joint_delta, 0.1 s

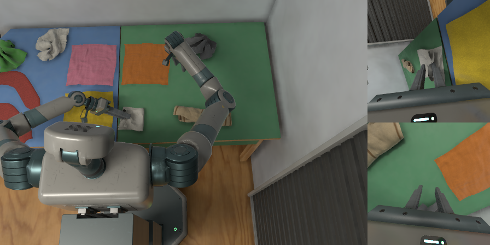R joints 48 26 -48 82 42 -99 -99, 687 -249 923, 10 -10 -99, 71 71 0, 43. L joints 34 39 -71 97 98 -45 -162, 443 27 852, -14 -80 -59, 10 58 -81, 22. Torso joints 875. Base. Camera -133 -239 2357, 34 -1 -94, -2 -100 1

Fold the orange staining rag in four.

L500506503502505497496500 B500500500
